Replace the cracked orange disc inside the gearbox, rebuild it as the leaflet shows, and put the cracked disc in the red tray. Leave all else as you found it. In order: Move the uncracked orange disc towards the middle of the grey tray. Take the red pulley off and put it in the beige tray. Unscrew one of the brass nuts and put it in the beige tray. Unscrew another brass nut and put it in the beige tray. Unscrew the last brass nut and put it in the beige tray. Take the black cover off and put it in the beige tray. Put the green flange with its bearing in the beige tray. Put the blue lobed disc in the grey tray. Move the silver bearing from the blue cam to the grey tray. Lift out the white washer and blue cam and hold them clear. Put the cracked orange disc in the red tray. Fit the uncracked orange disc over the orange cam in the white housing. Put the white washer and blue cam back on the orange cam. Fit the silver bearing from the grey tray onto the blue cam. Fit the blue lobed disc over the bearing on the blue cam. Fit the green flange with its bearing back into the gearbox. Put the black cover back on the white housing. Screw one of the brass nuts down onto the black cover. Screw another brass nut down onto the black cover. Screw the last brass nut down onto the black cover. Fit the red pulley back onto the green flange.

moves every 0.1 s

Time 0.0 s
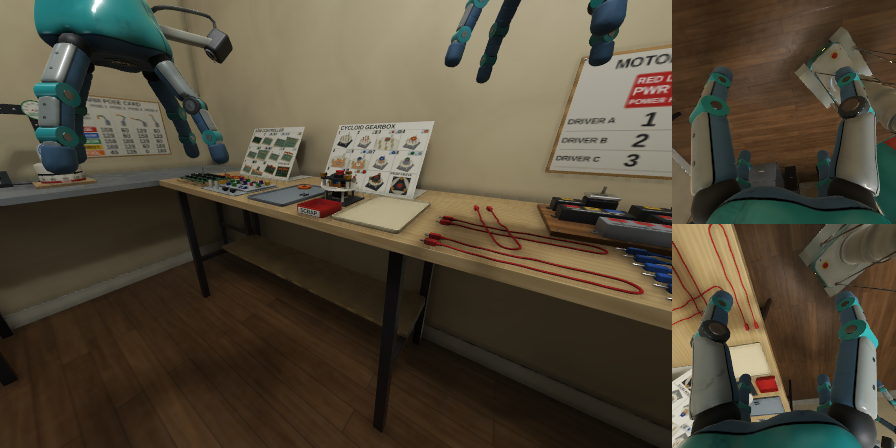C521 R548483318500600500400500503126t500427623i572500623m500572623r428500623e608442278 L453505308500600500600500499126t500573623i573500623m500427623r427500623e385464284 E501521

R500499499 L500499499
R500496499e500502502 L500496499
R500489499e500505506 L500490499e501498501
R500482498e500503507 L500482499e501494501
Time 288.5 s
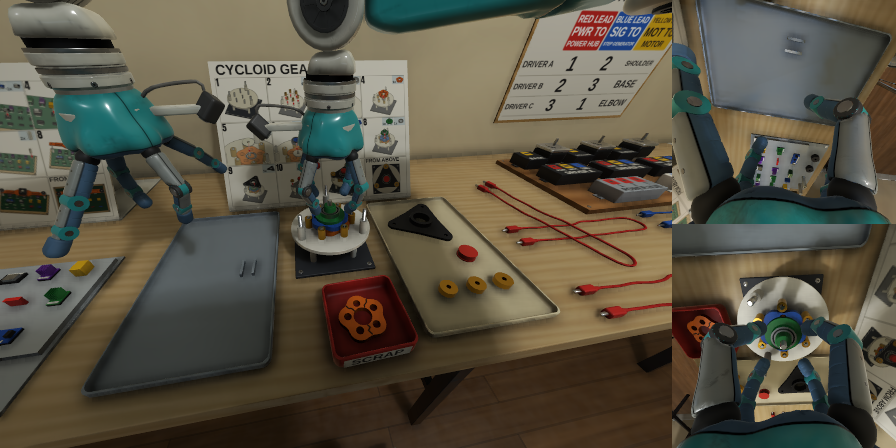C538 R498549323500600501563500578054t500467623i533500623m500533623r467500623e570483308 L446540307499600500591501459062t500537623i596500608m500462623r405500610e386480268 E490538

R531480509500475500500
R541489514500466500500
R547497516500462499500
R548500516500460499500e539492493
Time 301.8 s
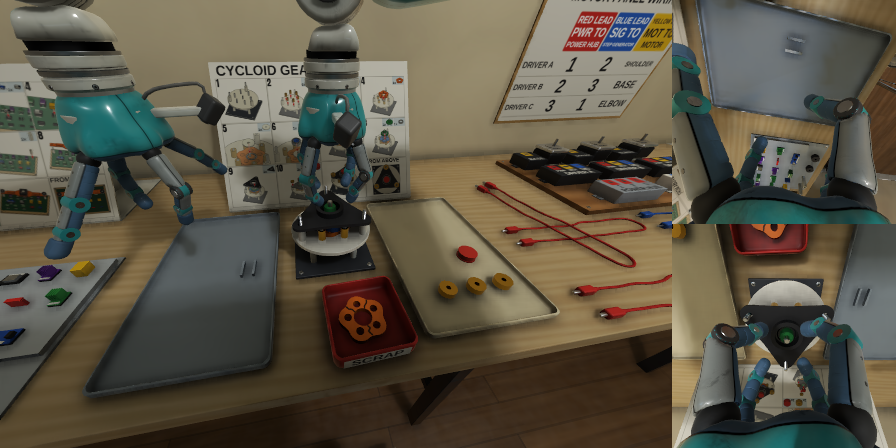C538 R499544321500600500419500558046t500471623i531500623m500530623r469500623e571479309 L446541307499600500591501459062t500537623i596500608m500462623r405500610e386480268 E490538

R531496481500497500500t500501500i498500500m500498500r501500500
R537500477500496500500t500503500i496500500m500496500r504500500e537494497
R540501476500495500500t500503501m500497501r503500501e540495494
R541505475500496500500t500504501e540499491
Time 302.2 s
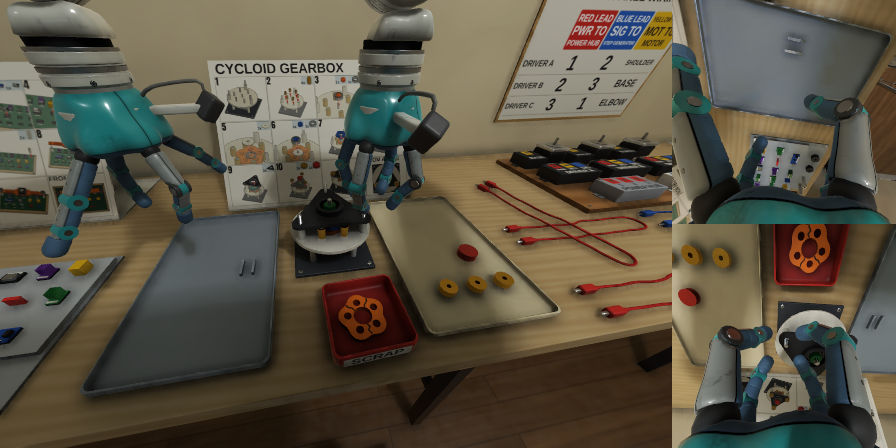C538 R514543313499600501415499553036t500475623i525500623m500525623r474500623e586476307 L446540307499600500591501459062t500537623i596500608m500462623r405500610e386480268 E490538

R540510476499497499500t500503499i494500498m500495498r505500498
R537518478499497499500t500511496i484500494m500484494r516500494
R533524480500497500500t500501500i500500501m500501500r501500500
R528527482500498500500t500497501m500504502r497500502
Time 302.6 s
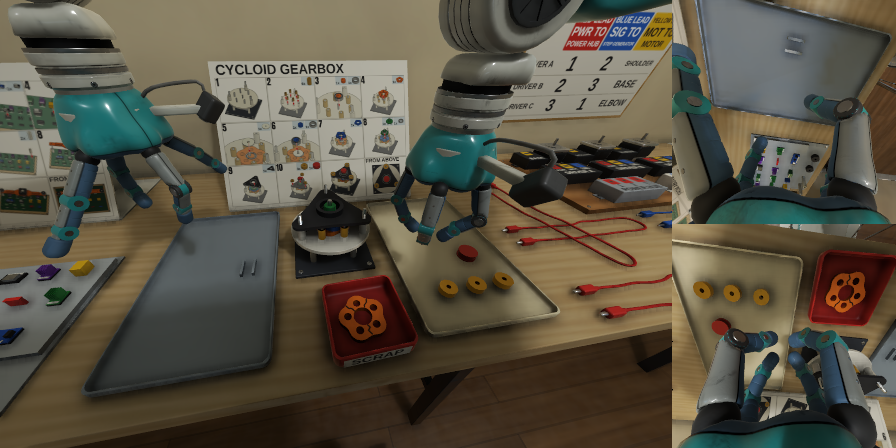C538 R531551303500600501413499549020t500482621i515500620m500515620r484500620e602479302 L446541307499600500591501459062t500537623i596500608m500462623r405500610e386480268 E490538

R523527485500498500500i508500503m500508503
R518523489
R514518492
R508509495
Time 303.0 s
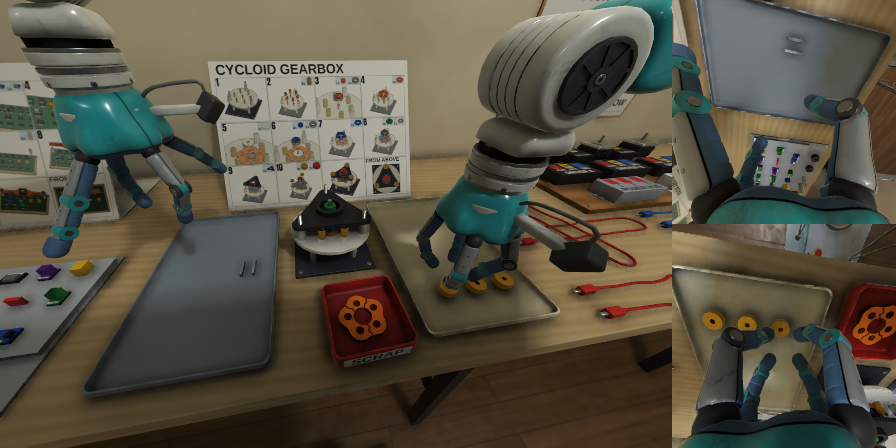C538 R539561299500600501412499547033t500477623i523500623m500523623r477500623e608484298 L446540307499600500591501459062t500537623i596500608m500462623r405500610e386480268 E490538

hold
hold
hold
hold
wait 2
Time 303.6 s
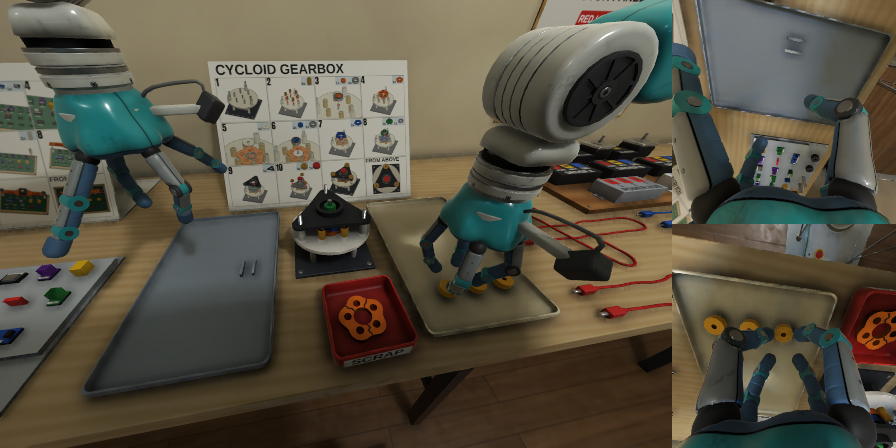C538 R540562298500600501412499548033t500477623i523500623m500523623r477500623e609484298 L446540307499600500591501459062t500537623i596500608m500462623r405500610e386480268 E490538

R500507500
R500514501
R500515501
R500513499
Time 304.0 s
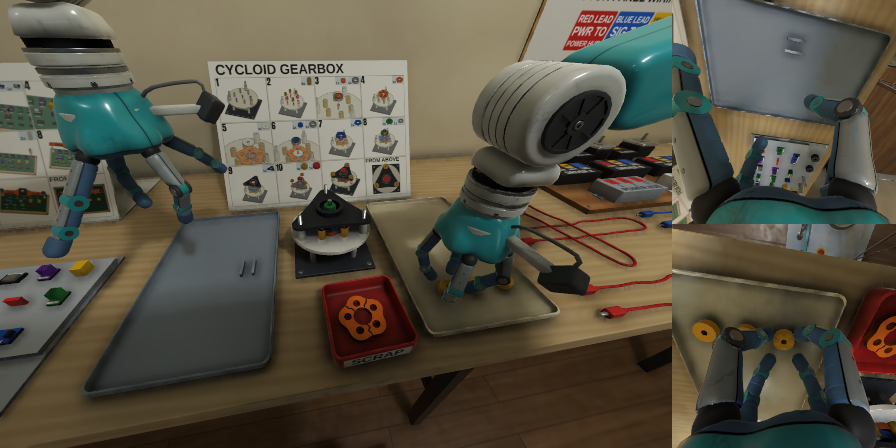C538 R540568299500600501412500548033t500477623i523500623m500523623r477500623e608487297 L446540307499600500591501459062t500537623i596500608m500462623r405500610e386480268 E490538

R500510499
R500506499
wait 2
R500499500
hold
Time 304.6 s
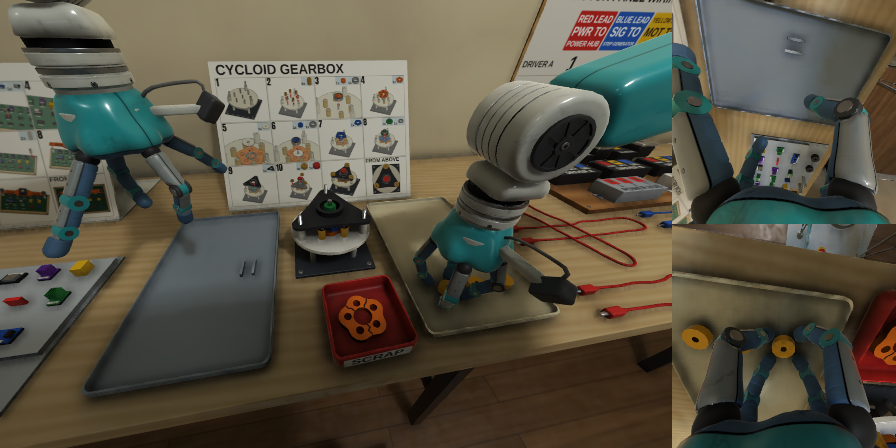C538 R540571299500600501412500548033t500477623i523500623m500523623r477500623e608490297 L446540307499600500591501459062t500537623i596500608m500462623r405500610e386480268 E490538

Rt500503500i496500500m500496500r504500500
Rt500504500i495500500m500495500r505500500
Rt500504500i495500500m500495500
Rt500504500i495500500m500495500r505500500
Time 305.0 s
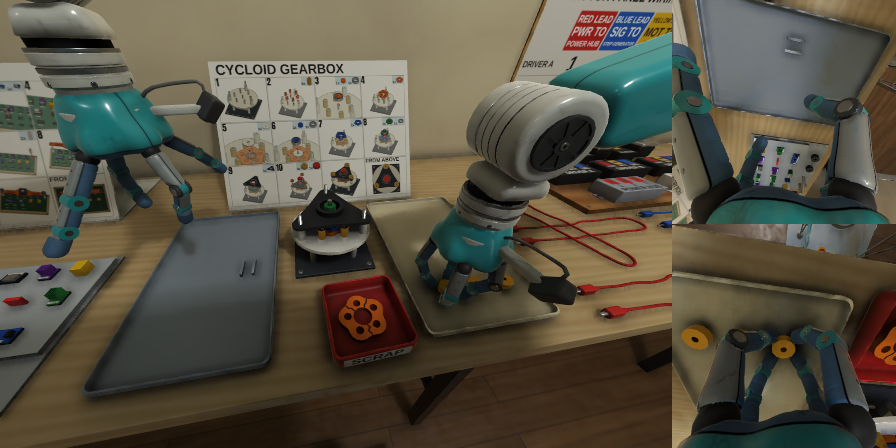C538 R540571299500600501412500548025t500480623i519500623m500519623r482500623e608490297 L446540307499600500591501459062t500537623i596500608m500462623r405500610e386480268 E490538

Rt500504500i495500500m500495500r505500500
Rt500501500i499500500m500495500r505500500
Ri497500499m500498499r502500499
Rt500506497i489500495m500491495r509500495
Rt500512494i482500491m500484491r516500491
